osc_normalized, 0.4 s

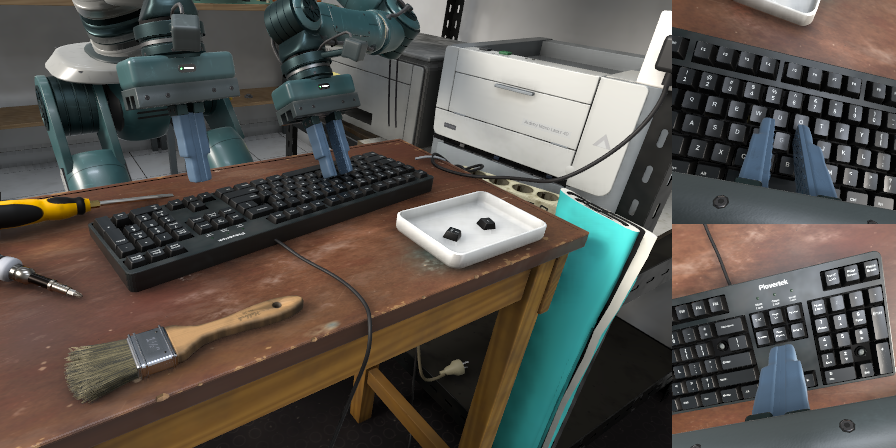R 459 -141 73, 30 -1 -96, -2 -100 0, 0. L 466 59 36, 53 -1 -85, -3 -100 -1, 18. Base. Camera 921 -359 289, -64 60 -49, 65 75 7

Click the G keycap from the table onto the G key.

[0.000, 0.000, 0.000, 0.000, 0.000, 0.000, 1.00, -0.001, 0.000, 0.061, 0.000, 0.000, 0.000, 0.67, 0.000, 0.000, 0.000]
